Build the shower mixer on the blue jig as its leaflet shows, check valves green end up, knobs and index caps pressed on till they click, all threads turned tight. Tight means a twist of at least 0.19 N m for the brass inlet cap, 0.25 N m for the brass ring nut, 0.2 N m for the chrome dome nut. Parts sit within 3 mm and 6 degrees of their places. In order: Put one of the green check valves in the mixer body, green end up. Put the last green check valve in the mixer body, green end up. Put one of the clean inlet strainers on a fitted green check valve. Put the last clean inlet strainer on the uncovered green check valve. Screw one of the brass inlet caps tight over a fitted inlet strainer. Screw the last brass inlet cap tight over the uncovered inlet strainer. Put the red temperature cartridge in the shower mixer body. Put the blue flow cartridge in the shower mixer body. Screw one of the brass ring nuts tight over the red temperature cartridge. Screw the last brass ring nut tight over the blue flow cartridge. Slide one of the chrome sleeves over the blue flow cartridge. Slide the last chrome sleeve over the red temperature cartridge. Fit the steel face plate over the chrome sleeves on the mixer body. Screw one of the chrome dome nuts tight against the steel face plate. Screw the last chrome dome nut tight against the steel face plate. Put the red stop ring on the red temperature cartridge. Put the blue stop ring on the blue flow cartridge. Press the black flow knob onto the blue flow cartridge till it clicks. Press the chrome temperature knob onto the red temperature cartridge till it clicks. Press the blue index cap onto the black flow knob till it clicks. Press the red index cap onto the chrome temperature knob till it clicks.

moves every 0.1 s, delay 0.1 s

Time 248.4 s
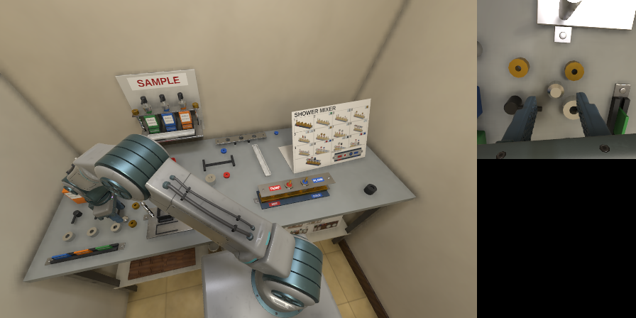C549 R385671326500600500534500406047e455564301 E488549

R500509501
hold
R500500500
hold
R500501500
R501506500
R501512500
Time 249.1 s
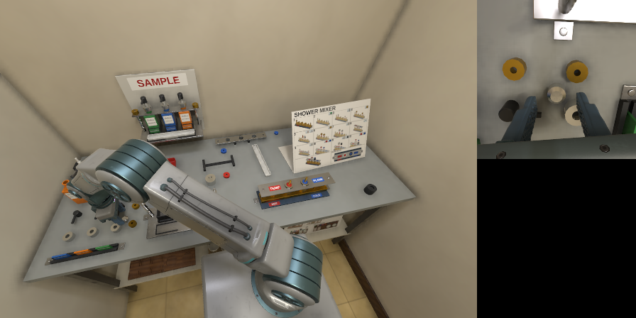C549 R384675327499600500533500406047e453568301 E488549

R500517500
R500517500
R500511500
R500504500
hold
